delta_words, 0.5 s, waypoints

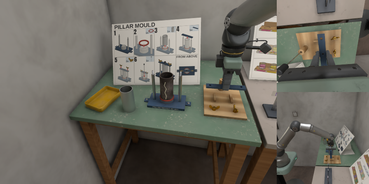R 281 372 533, 0 100 0, -28 0 -96, 22. Camera 460, -6 57 82, 99 11 0

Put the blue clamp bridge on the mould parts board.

R right 3 down 35 tipaway 0 close 22
